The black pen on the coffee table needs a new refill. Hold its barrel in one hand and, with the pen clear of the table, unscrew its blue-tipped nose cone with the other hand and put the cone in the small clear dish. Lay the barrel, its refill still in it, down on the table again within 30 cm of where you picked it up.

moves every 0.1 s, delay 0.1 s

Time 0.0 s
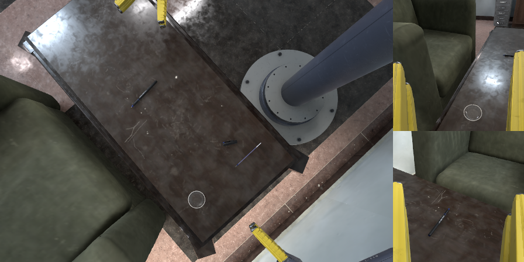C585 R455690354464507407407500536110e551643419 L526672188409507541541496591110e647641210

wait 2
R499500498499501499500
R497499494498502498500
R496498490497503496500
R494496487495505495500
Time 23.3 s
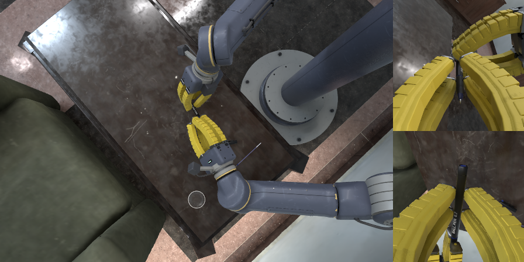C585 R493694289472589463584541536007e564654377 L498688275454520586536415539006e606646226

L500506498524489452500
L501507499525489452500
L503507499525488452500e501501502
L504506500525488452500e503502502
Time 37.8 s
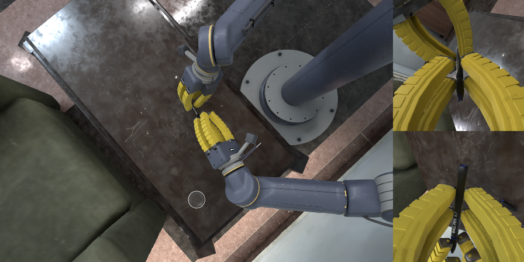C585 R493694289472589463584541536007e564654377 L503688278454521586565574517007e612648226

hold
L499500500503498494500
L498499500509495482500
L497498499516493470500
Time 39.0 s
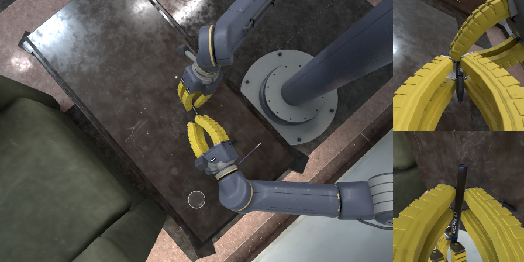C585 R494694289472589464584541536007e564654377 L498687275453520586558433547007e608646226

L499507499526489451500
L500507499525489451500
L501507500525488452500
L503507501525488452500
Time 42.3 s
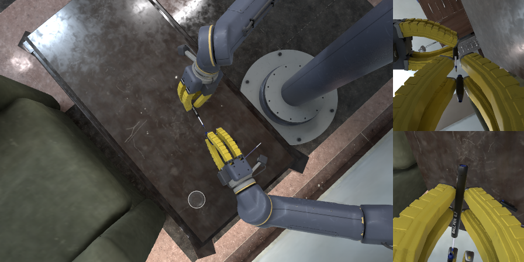C585 R493695289472589463584541536007e564654377 L511691262452529583475586456007e619641211

R501511503501500499500 L501521468462512538500e508496492
R501517505503499498500 L499522465460514536500e507496492
R501523508505499497500 L499523462459516534500
R501528510506499496500 L498522460459518533500
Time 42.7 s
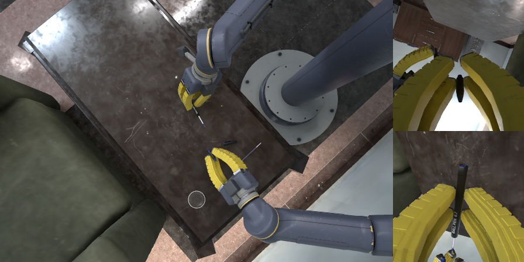C585 R494700291474590466584539537007e564654378 L511699249448544573435534432007e622640209

R502531511507500495500 L498523460459521531500
R502531511507500494500 L498523459458523528500
R502531511508499494500 L498523461458525526500
R502532512508499495500 L498522461458527524500
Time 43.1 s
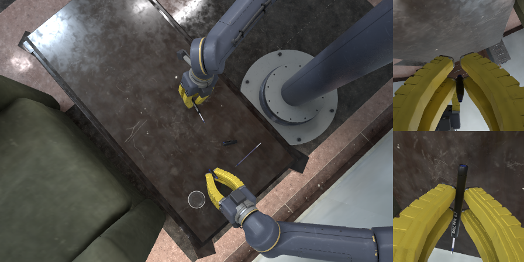C585 R494713295481595475587528541007e561654376 L510709232445561557416463459007e621636204

R503532511508499495500 L497522463457529522500
R503532510507499494500 L497521467457531519500
R502531509508499494500 L497520471457533516500
R502530509508499494500 L497520475458534514500
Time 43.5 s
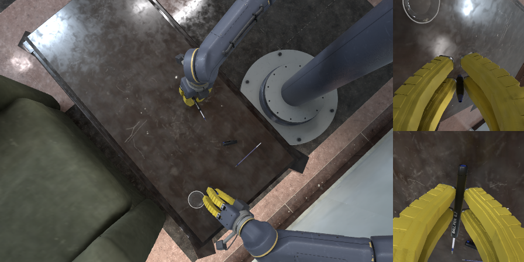C585 R495728300490599486588515545007e558652373 L509718217446574539431434530007e617633200

R501526507507499495500 L497520480458536511500
R501522505506499495500 L497518485459537509500
R501515503505499496500 L497516490461537506500
R500510502504500497500 L498515495464534503500
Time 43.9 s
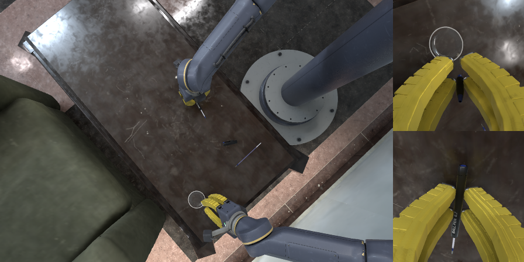C585 R496738303498600496588503548007e552648365 L508726209449584518475465590007e611629198

R500506500503500499500 L497511499473526501500
R500503500 L499507500483517499500
R500501500 L500503500491508499500
R500501501500500499500
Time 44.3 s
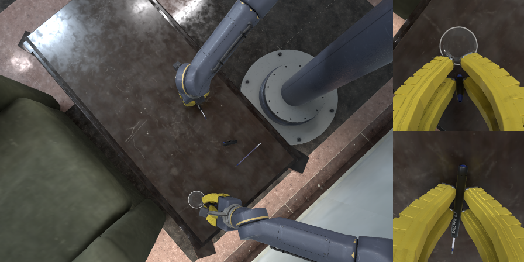C585 R496741303499600500588500548007e550646361 L507730208452587505510499600007e606628199

R500500500
hold
hold
L497502501
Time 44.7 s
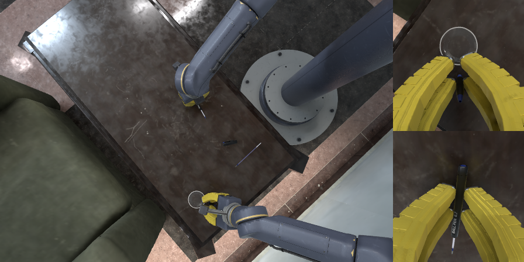C585 R496741303500600500588500548007e550646361 L507730208452587504510500599007e606628199

L493504501
L486507502
L481509502
L478511503
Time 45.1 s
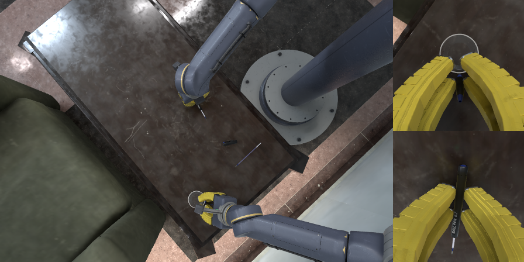C585 R496741303500600500588500548007e550646361 L503733209452587505510500600007e602629202

L477512502
L482512502
L487509501
L494507500
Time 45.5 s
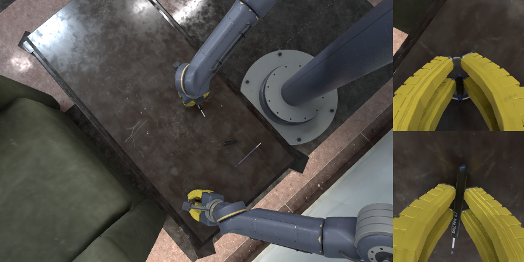C585 R496741303500600500588500548007e550646360 L494737210452587505510500600007e590631211

L497505500500500500515
hold
hold
hold
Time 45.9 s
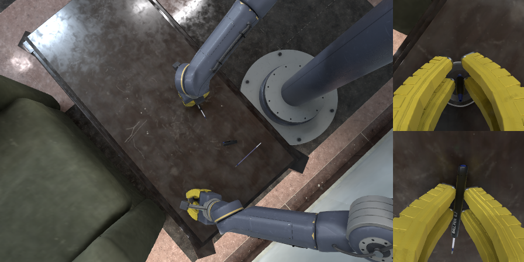C585 R496741303500600500588500548007e550646360 L493739210452587505510500599015e587631214

hold
hold
hold
hold
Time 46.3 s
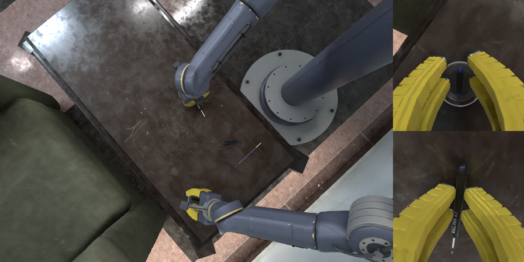C585 R496741303500600500588500548007e550646361 L493739210452587505510500600023e587631214

R500502500 L501497500
R500505500 L504493499
R500507500 L510484498
R500509500 L517475499500500499500
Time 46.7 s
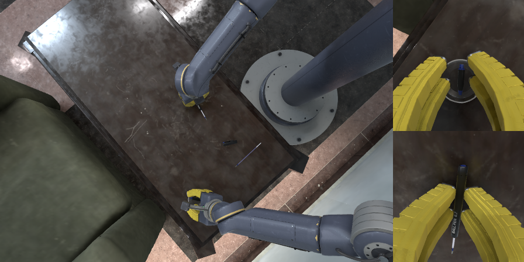C585 R496742303501600500588500548007e549646360 L494737209452588505510500600023e589631212

R500508500 L526466498500500498500
R500506500 L534460497500500497500
R500504500 L541455496500500496500
R500502499500500501518 L541456496500501495500
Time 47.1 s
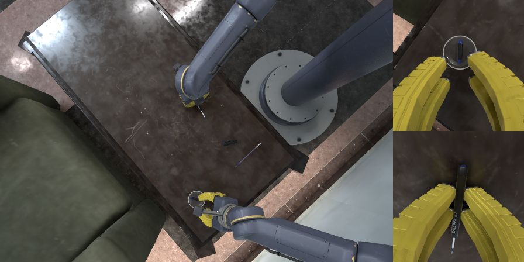C585 R496745303501600500588500548007e548645358 L506721208454589503509501600023e604625196

R500501500 L527472498
L510490500
hold
hold
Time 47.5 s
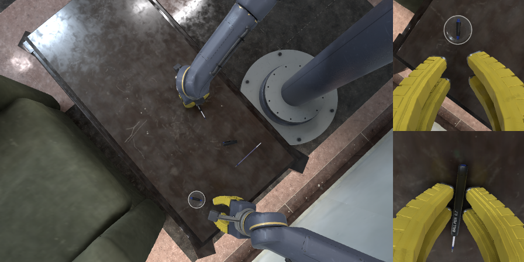C585 R496746303500600500588500548019e548645358 L516712208458591504510501599023e614617186

hold
hold
hold
R500497500500500500509
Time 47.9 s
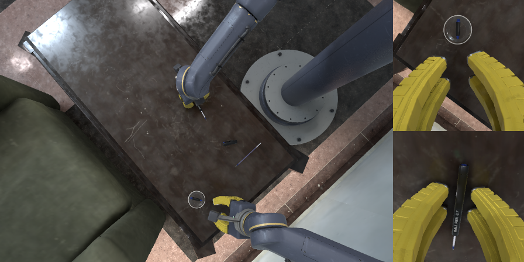C585 R496746303500600500588500548025e548645358 L516712207458591504510500599023e614617186

R501493500
R502483501499500500500
R505474504498500502500
R508469508496500506500
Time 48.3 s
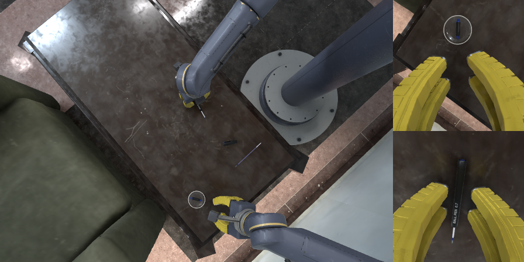C585 R497740303499600499588501548031e550646361 L516712207458591504510500599023e614617186

R512468510493500509500
R515466512491500511500
R518464515490500513500
R518465515490500512500
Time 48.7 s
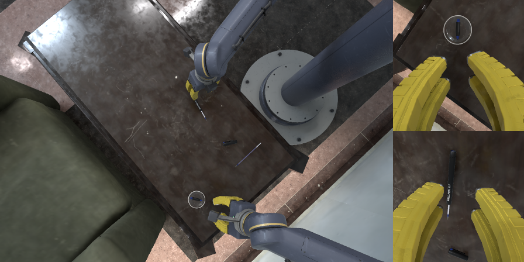C585 R502726308485598488586519547035e563654379 L516712207458591504510500599023e614617186

R514473511492500509500
R507483505495500506500
R503493502
hold
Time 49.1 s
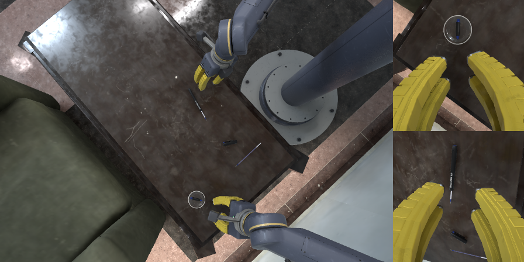C585 R507716312473594479583534544035e574657394 L516712207458591504510500599023e614617186

hold
hold
hold
hold
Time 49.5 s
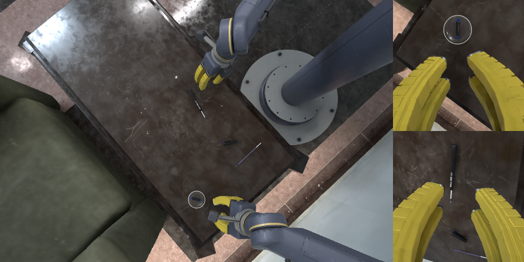C585 R507716312473594479583534544035e574657394 L516712208458591504510500599023e614617186

hold
hold
hold
hold
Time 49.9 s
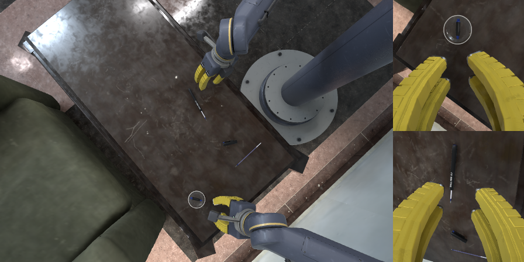C585 R507716312473594479583534544035e574657394 L516712208458591504510500599023e614617186

done
